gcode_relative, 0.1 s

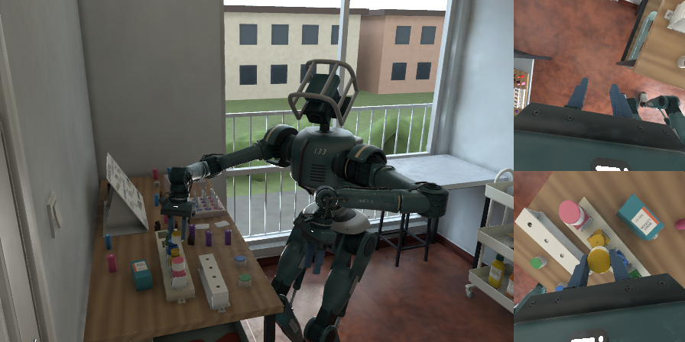R 612 -148 168, 19 13 -97, 59 -81 0, 36. L 445 324 197, 26 5 -97, -32 -94 -13, 40. Base. Camera 1285 1023 853, -63 -71 -32, -75 66 1

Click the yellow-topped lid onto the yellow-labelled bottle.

T1 G91 G1 X2.2 Y1.7 Z-1.5 A0.0 B0.0 C0.0 S24.5
